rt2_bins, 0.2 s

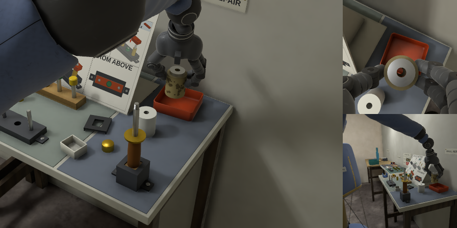R 898 99 135, 20 34 -92, 86 -51 0, 45, tips 0 -34 176, 15 33 178, -15 33 178. Base. Camera 416 -749 756, 39 69 -61, 90 -43 9

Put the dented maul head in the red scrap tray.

0 134 133 122 129 128 135 206 128 128 128 128 128 128 128 128 128 128 128 128
